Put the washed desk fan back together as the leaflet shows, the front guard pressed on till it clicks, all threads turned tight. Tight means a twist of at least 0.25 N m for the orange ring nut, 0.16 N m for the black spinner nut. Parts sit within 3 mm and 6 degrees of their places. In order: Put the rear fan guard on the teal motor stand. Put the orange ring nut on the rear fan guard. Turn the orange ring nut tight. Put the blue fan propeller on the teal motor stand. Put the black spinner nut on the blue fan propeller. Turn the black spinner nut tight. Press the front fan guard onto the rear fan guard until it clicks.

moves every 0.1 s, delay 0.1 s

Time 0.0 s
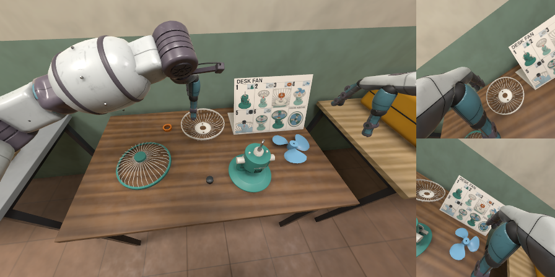C551 R620581339500600500492500600119t521486652i530630654m506630655e647459226 L489588364500600499507499400119t522514652i530370654m506370654e383559305

hold
R500496500e507505495 L500496500e503507499
R500489500e518512487 L500488500e509516498
R501479500501500500500e526514482 L501478500501500500500e514519496
R501472499e526511481 L501471500e517514494
R501467499501500500500e523507482 L500467500e518507494
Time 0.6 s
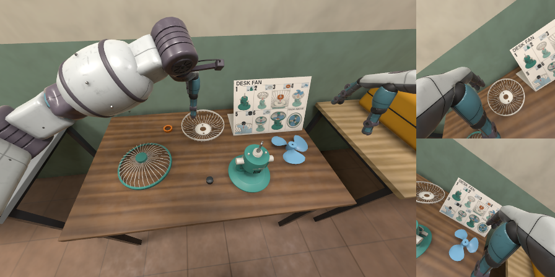C551 R620580341500600501492499600119t521486652i530630654m506630655e653467223 L489587366500600500507500400119t522514652i530370654m506370654e386569305

R499472500e519505488 L500473499e516501493
R499476500e517503492 L500477500501500501500e513497492
R499479500e516503494 L500479501e513495491
R500480500e517506494 L500480501e514497489
R501485500e518511497 L500486499499500500500e516501486
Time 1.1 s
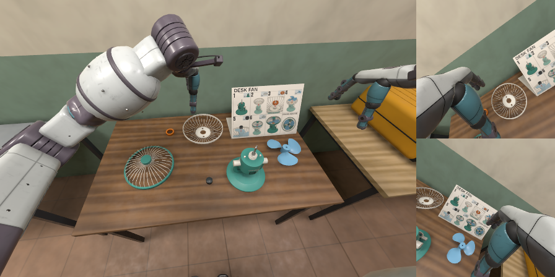C551 R619580347500600502492498600119t521486652i530630654m506630655e662483222 L488587372500600501507501400119t522514652i530370654m506370654e393583308

R501493500499500500500e518517500 Le516507484
R500501500498500500500e513518502 L500504500499500500500e514513488
R499505500 Le509512495
hold
hold
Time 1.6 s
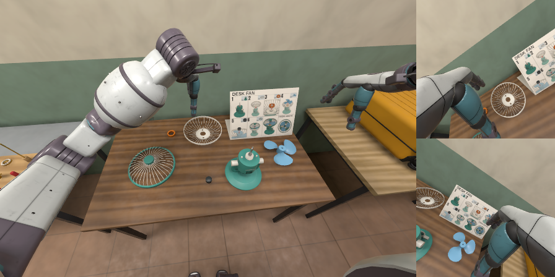C551 R619587351500600499492501600119t521486652i530630654m506630655e669498227 L488594376500600499507499400119t522514652i530370654m506370654e399594306

hold
hold
hold
Li501500500m501500500
Li503500500m502500500
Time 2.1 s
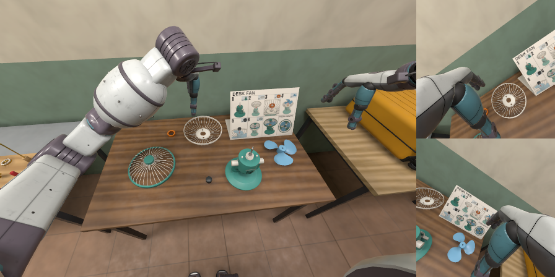C551 R619586351500600500492500600119t521486652i530630654m506630655e669497226 L488593376500600500507500400119t522514652i530370654m506370654e399594307

Li503500500m503500500
R500499500
hold
Li501500500
hold
Lt500499500i500504501m500501500
L498505503500497500500t500496501i500507501m500505500
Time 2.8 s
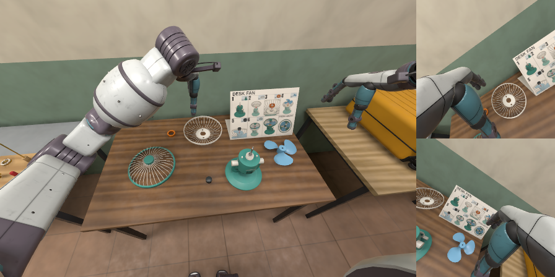C551 R619586351500600500492500600119t521486652i530630654m506630655e669497226 L488593376500600500507500400119t522514652i534371654m509370654e399594307

L495512507500494500500t500493501i500510501m500508500
L491524512499490500500t500491501i500510500m500510500
L488532517500485500500t500490501i500510500m500510500
L486540521500479500500t500489500i500510500m500510500
L484545524500474501500t500489500i500510500m500511500e513516496
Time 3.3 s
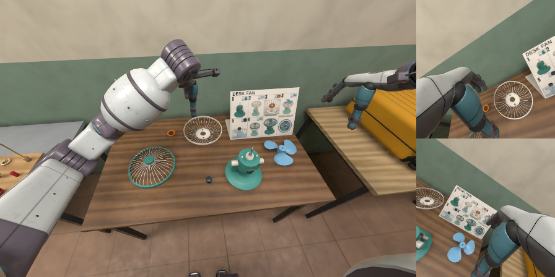C551 R619586351500600500492500600119t521486652i530630654m506630655e669497226 L484603382501600499523499403096t522502654i533387655m509383654e400598305

L483547525500470501500t500490500i500510500m500511500e518515498
L483546525501469501500t499490500i500510500m500511500e521515499
L484546524501468501500t500490500i500511500m500511500e526516501
L483545523501468501500t500490500i500511500m500511500e529515502
L484545523501467501500t500491500i500511500m500511500e531513504
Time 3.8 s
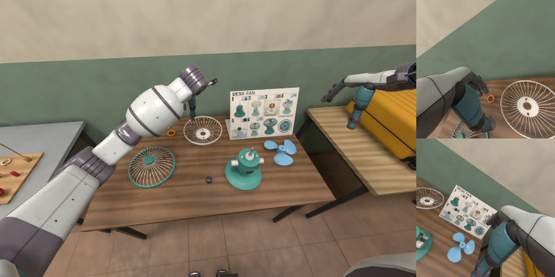C551 R619586351500600500492500600119t521486652i530630654m506630655e669497227 L475628395501600499572498431059t522484654i533406655m509402654e412608304

L484545523501468501500t500491500i500511500m500511500e527502509
L484547523500468501500t500490500i500506500m500510500e524494513
L483546524501469501500t500490500i500506500m500505500e527493513
L484545523501471501500t500491500m500505500e533499510
L486544520501475501500t500494499i500506499m500504499e535502508
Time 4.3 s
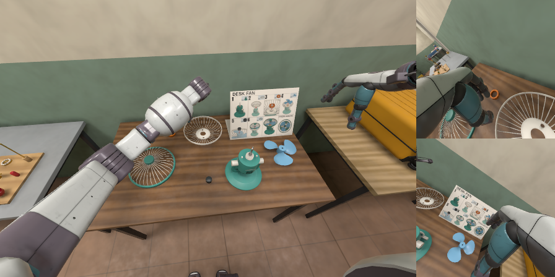C551 R619586352500600500492500600119t521486652i530630654m506630655e669497227 L468649406501600499596499474034t522470654i533417655m509415654e423607308

L489538516501480501500t500500499i500501500m500501500e531500508
L492533513501485500500t500499500i500499500m500501500
L494524509501490500500t501489498i499504499m500505499
L496517504501493501500t500501500i500499500m501500500
L499508502t499501500m500499500
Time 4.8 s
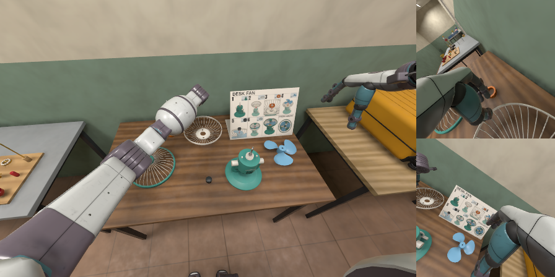C551 R619586351500600500492500600119t521486652i530630654m506630655e669497226 L463665413501600499600499502021t522462652i533421654m509420654e437607312

Lt499504501m500498501
L500500500
hold
hold
hold
L501503500
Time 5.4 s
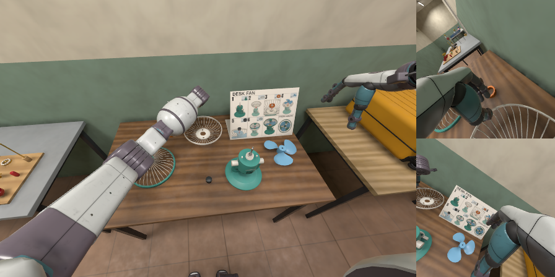C551 R619586351500600500492500600119t521486652i530630654m506630655e669497227 L463667413500600500600500504027t521466653i533418655m509418655e439607312

L501507501
L503511501
L503512502500501499500
L503512501
L501511501
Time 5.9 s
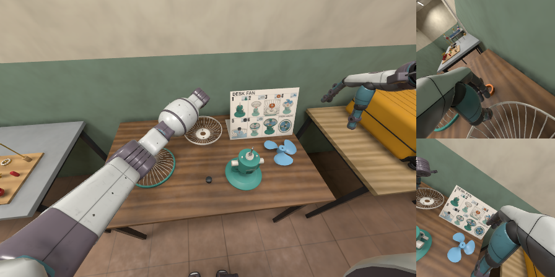C551 R619586351500600500492500600119t521486652i530630654m506630655e669497227 L464670413500600500600500504027t521466653i533418655m509418655e441607312

L501511500
L500512500
L500510500
L500507500
hold
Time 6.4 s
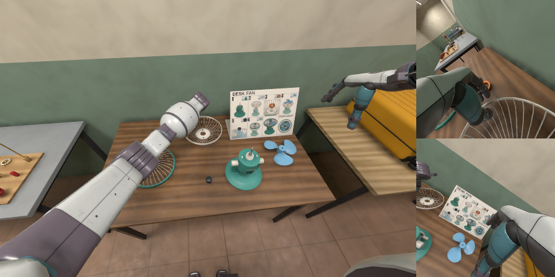C551 R619586351500600500492500600119t521486652i530630654m506630655e669497227 L464676413501600500600499503027t521466653i533418655m509418655e443608311

hold
hold
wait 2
L500500500500500501500t500496500i500504500m500504500
Lt500495500i500505500m500505500
L501500500500500501500t500495500i500506500m500505500
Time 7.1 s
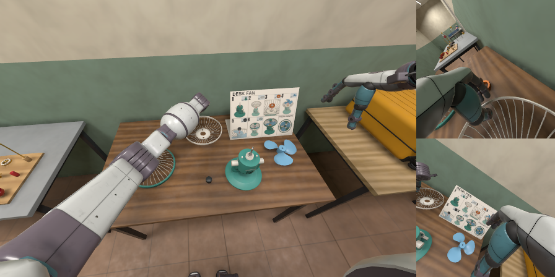C551 R619586351500600500492500600119t521486652i530630654m506630655e669497227 L464677413500600500600500503026t521465653i533419655m509419655e443609311

Lt500496500i500506500m500506500
Lt500496500i500506500m500505500
Lt500496500i500506500m500506500
Lt500496500i500506500m500506500
Lt500496500i500506500m500506500
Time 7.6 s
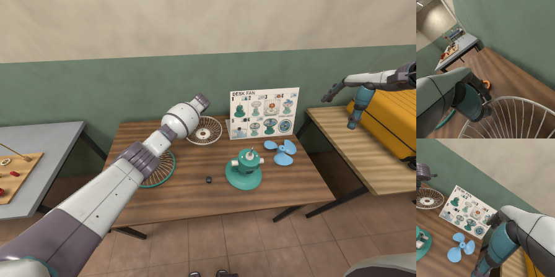C551 R619586351500600500492500600119t521486652i530630654m506630655e669497227 L464677413500600500600500503009t522458653i533429655m509428655e444608311

Lt500496500i500505499m500506499
Lt500496500i500501499
Lt500494498i499505498m500503498
Lt502478492i497512496m499510495
Lt504465483i496519492m498516490
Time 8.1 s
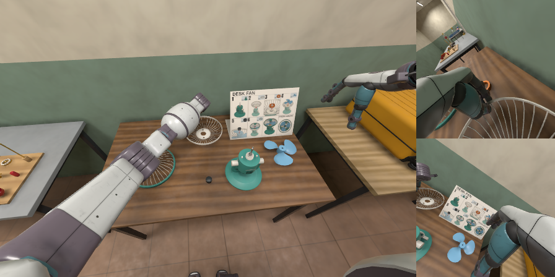C551 R619586351500600500492500600119t521486652i530630654m506630655e669497227 L464677413500600500600500503000t522454654i534434654m509434655e444608311

L500499500t505461480i495521490m497519489
L499495500500500499500t505460480
L499490500500500497500i493519491
L498484500500500494500i495520491
L498479500500500492500
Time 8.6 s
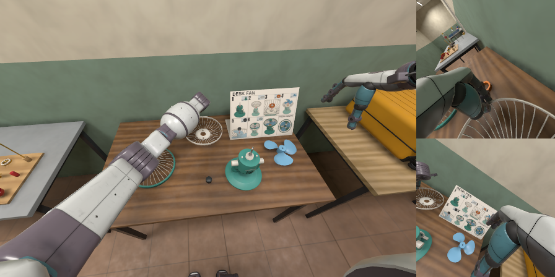C551 R619586351500600500492500600119t521486652i530630654m506630655e669497226 L464675413501600500600499503000t522452653i534436654m511435654e443609311

L497474500500500491500e479498499
L498473500500500490500e480497499
L498476501500500491500
L499481500500500492500
L500486500500500495500
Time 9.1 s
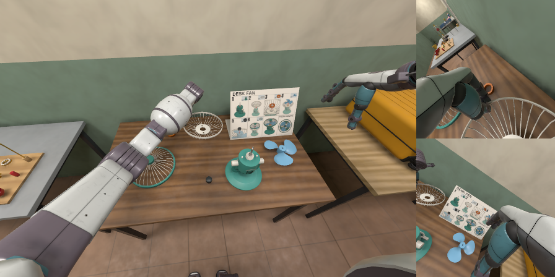C551 R619586351500600500492500600119t521486652i530630654m506630655e669497226 L464664413515599501599485503000t522453653i529436655m510437653e434608310

L500491500500500496500
L500495501
hold
hold
hold
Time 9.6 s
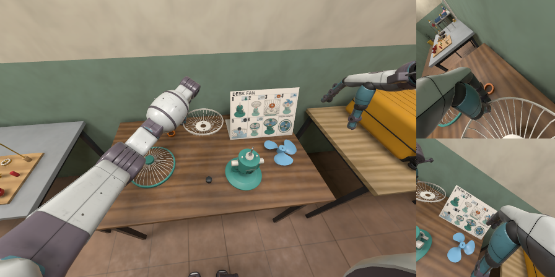C551 R619586351500600500492500600119t521486652i530630654m506630655e669497226 L464659413520598501598480503000t522453653i529436655m510437653e432608310

hold
L500493500501502500500
L500486499501503500500
L502478499501506500500e485492502
L504474498501509499500e479486505
